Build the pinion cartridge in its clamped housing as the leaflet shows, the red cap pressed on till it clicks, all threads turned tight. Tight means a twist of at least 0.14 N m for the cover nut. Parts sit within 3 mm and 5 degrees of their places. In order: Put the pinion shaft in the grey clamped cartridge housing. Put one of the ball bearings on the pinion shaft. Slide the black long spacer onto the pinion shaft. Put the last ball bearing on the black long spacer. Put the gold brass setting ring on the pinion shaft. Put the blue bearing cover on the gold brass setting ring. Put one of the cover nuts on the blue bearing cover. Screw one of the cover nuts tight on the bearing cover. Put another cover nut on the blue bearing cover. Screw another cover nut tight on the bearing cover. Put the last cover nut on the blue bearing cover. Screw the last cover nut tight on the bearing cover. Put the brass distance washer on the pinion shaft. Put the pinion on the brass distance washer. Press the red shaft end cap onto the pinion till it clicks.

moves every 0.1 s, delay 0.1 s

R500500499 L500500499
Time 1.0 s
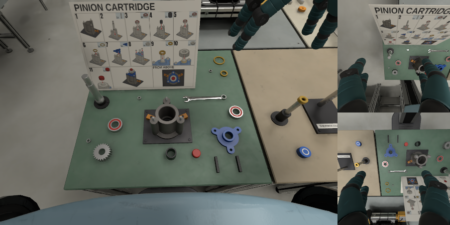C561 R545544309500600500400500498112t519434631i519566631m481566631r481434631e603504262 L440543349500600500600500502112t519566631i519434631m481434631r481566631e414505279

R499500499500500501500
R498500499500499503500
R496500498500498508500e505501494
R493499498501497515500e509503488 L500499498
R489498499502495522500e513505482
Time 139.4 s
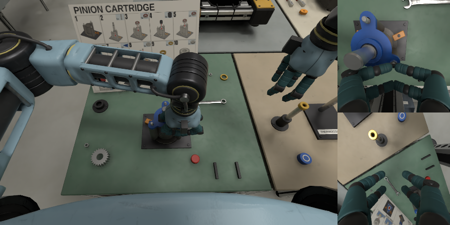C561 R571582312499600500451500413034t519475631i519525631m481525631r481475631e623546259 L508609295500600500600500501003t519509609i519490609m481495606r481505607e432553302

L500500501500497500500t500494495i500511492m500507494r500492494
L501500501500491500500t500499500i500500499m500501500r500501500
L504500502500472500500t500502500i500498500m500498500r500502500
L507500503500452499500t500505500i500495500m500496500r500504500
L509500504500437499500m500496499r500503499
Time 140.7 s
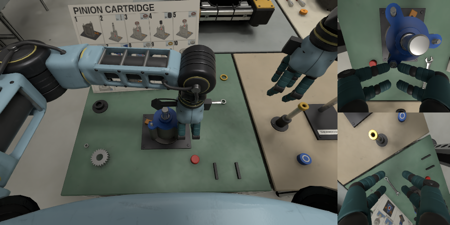C561 R570582312499600500451500413034t519475631i519525631m481525631r481475631e623546259 L512610300500600500489500599012t519514609i519486609m481487608r481513608e436558301

hold
hold
hold
hold
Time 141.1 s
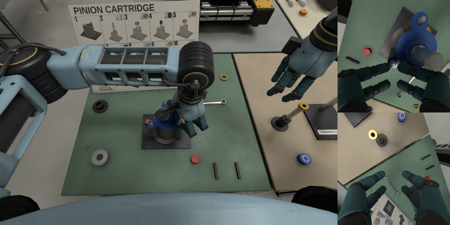C561 R570582312499600500451500413034t519475631i519525631m481525631r481475631e623546259 L511610302500600500449500586012t519514609i519486609m481486609r481514609e435559301

hold
L499499499500501500500t500495500i500505500m500505500r500495500
L499499498500503500500
L500499498500504500500t500495500i500505500r500495500
L500500498500505500500t500495500m500505500r500495500
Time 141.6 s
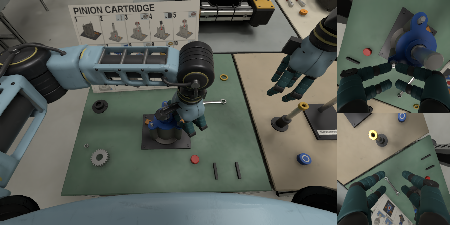C561 R570582312499600500451500413034t519475631i519525631m481525631r481475631e623546259 L511610302500600500450500587004t519510609i519490609m481490609r481510609e435559301

L500500498500505500500t500500501i500499500m500505500r500495500
L500501498500508499500t500500499m500505500
L501501494500526499500t500495496i500508494m500505495r500495495
L501501491500546499500t500491492i500515489m500511489r500489489
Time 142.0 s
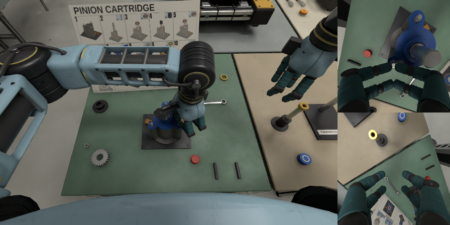C561 R570582312499600500451500413034t519475631i519525631m481525631r481475631e623546259 L512610302500600500457500590004t519509609i519489609m481494610r481507610e436559301

L500500489501561500500t500487490i500519484m500515484r500484484
L498500488501568500500m500514486
L496500488500570500500r500486487
L494500489500570500500
